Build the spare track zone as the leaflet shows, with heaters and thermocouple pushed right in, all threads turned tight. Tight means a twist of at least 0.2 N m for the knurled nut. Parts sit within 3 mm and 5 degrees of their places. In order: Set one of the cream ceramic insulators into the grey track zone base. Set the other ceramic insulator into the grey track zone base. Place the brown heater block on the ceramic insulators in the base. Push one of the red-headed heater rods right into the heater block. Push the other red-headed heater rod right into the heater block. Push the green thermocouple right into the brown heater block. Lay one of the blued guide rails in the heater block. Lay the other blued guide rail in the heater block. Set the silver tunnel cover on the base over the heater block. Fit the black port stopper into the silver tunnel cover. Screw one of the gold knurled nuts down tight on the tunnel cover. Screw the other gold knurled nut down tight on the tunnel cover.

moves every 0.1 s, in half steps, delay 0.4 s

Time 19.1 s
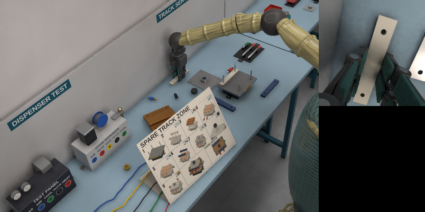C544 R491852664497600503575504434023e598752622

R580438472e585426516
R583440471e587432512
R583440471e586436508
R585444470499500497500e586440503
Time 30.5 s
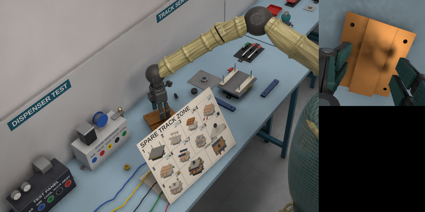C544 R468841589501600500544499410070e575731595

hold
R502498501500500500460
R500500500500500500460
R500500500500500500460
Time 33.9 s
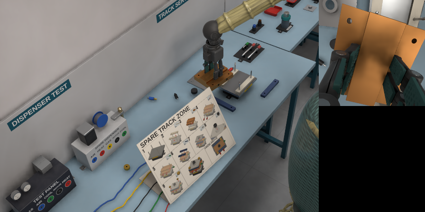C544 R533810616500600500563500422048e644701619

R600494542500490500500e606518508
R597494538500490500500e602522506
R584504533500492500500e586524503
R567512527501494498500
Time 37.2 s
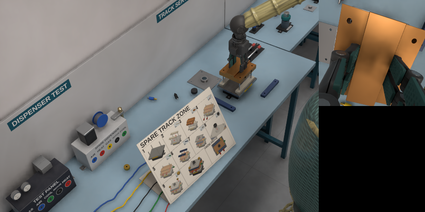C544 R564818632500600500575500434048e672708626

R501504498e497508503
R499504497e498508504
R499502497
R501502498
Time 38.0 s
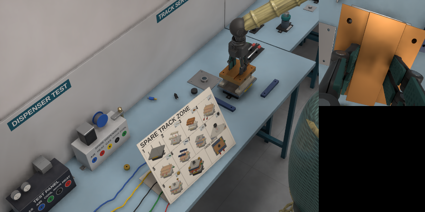C544 R563821632500600500575500434048e671710627

R499502497
R499504497
R501504498
R501502498
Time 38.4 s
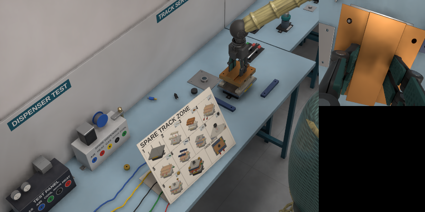C544 R564824632500600500575500434048e670710627

R501502498
R501504498
R501504498
R499502497
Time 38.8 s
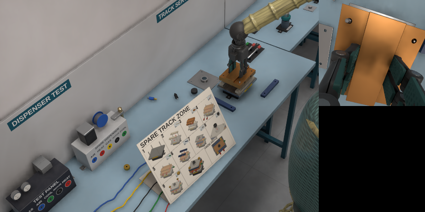C544 R564826632500600500575500434048e669711627

R499502497
R501502498
R501502498e498508504
R501502498e498508504
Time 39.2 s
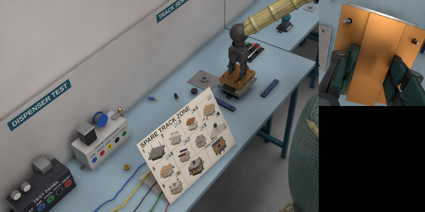C544 R564829632500600500575500434048e668712628

R501504498e497506503
R499504497
R502506496
R501492498500500500500
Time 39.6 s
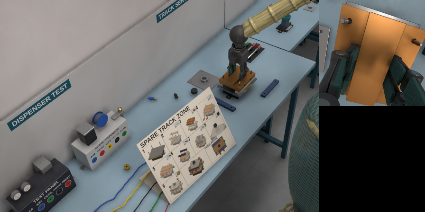C544 R564831632500600500575500434048e667713628

hold
hold
hold
hold
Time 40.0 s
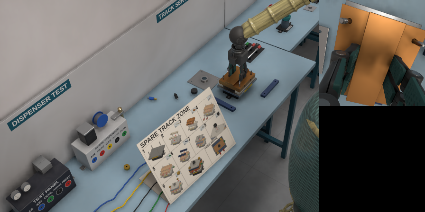C544 R563832632500600500575500434048e667714629

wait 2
R501496498
R501500498
R501502498
R501506498
R500492500
R501492498
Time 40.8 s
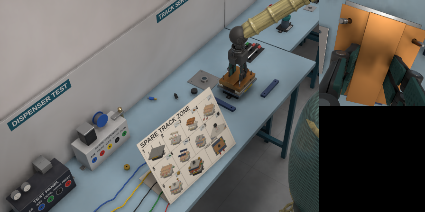C544 R564832632500600500575499434048e667714629

hold
hold
hold
hold
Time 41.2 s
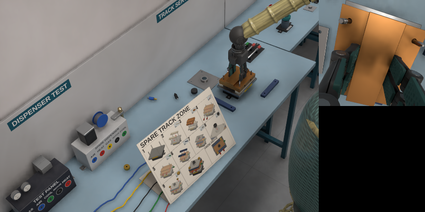C544 R563832632500600500575499434048e667713629

hold
R499496497
R499498497
R499502497
R499506497
R499508497
R498494499
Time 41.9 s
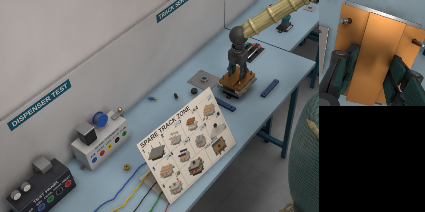C544 R564832632500600500575499434048e667713629

hold
R499494497
hold
hold
hold
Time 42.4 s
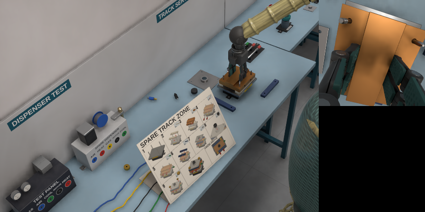C544 R563832632500600500575499434048e666713629

R501492498
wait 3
R499498497500500500518
hold
hold
R500502500
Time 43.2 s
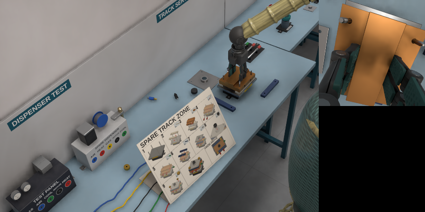C544 R563832632500600500575499434048e666713628

hold
R500484500
R503460499500500500484
R511444514
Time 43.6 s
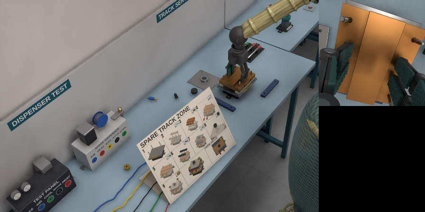C544 R563832632500600500575500434066e666713628

R521438536e547488492
R535458564e554506502
R547488586500498500500e555522509
R553508598e552530512
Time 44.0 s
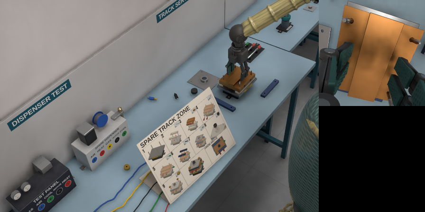C544 R563828632500600500575499434066e668711627

R555512599e545532511
R556510597503498499500e542530510
R556510597e540530509
R554510596500498500500
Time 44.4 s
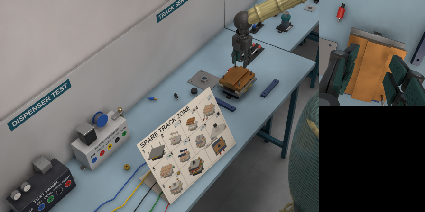C544 R571820644500600500575500434050e678712627

R554512596500498500500
R554512596
R554510596503498499500e518528508
R554508596e515532511
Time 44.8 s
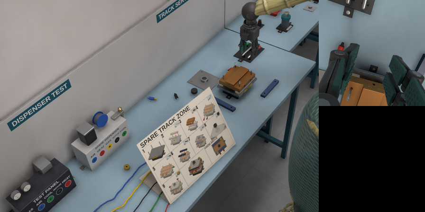C544 R583822666500600500576500435050e688719630

R554510596501498498500e510534511
R548516589
R541526575503498499500
R526530549
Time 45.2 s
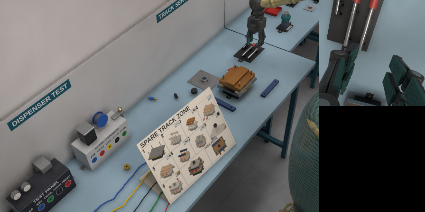C544 R595825687500600499577500436050e693725631

R510532517502498501500
R500522500
hold
R498498499
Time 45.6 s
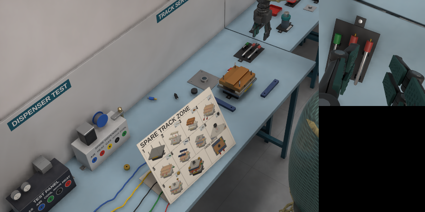C544 R606829706500600499578499438050e694732634

hold
R498500499500500500474
R496510498500502500500
R496526500500504500500
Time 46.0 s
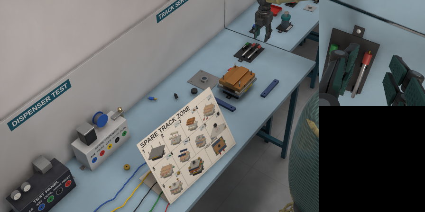C544 R608834708500600500579500438050e693734635

R497540501500506500500
R497548503500508500500e487522510
R495544502e490524509
R496538500
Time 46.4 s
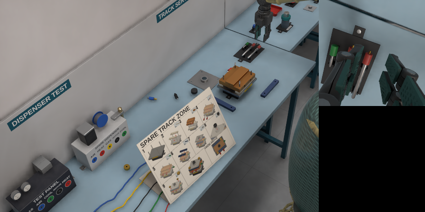C544 R608835709500600500578500438026e693735635

R498530499
R499524497
R499514497500502500500
hold
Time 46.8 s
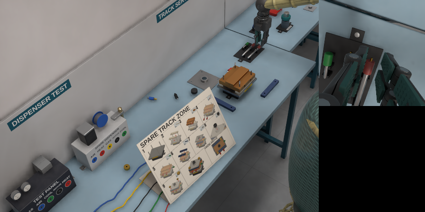C544 R607844709500600499575499434024e690739637

R500498500
R501498498500500500476
hold
R498498499
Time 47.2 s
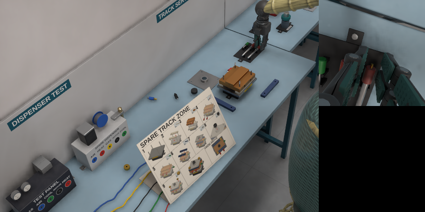C544 R607850709500600499575499434024e689741638

hold
hold
hold
R499476497
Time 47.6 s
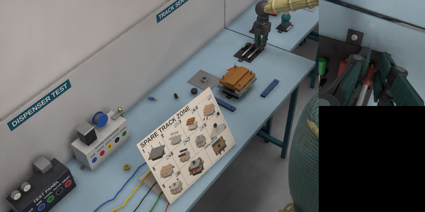C544 R607850709500600499575499434015e689741638

R499452493502502501500
R499430473500510500500e524464486
R498424451501520498500e533456480
R494432425501530498500e535450476
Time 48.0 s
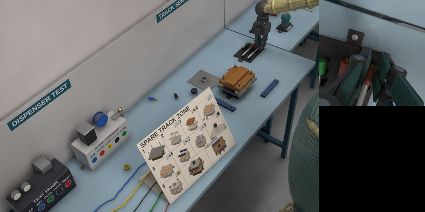C544 R607850709500600499575499434014e688741638

R494444405498538499500e536450472
R493448398498542499500e534450472
R493452396498542499500e530452472
R492454396498542499500e528454471
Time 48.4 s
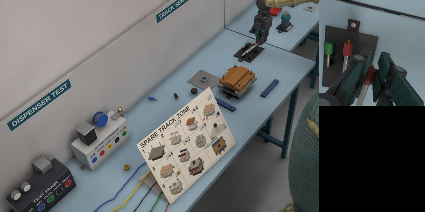C544 R606835702500600501568501426014e693734635

R492458396498544499500
R492460396497544501500
R491466391497544501500
R490474389498544499500e510458474
